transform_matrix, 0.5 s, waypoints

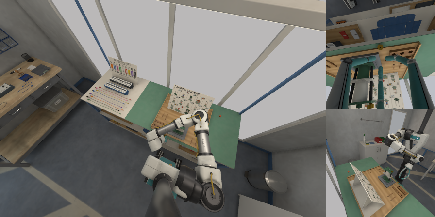R 296 135 96, 54 -1 -84, 54 77 34, 33, tips 0 -23 200, 20 11 199, -20 11 199. Base. Camera 35 26 1137, 43 20 -88, 42 -91 0
matrix: -0.644 0.541 0.541 0.296 0.636 0.771 -0.014 0.135 -0.425 0.335 -0.841 0.096; gripper: 0.033; thumb: 0.000 -0.023 0.200; index: 0.020 0.011 0.199; middle: -0.020 0.011 0.199
base: 0.000 0.000 0.000

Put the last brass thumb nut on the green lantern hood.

matrix: -0.668 0.377 0.642 0.294 0.485 0.874 -0.009 0.138 -0.565 0.306 -0.767 0.032; index: 0.021 0.012 0.200
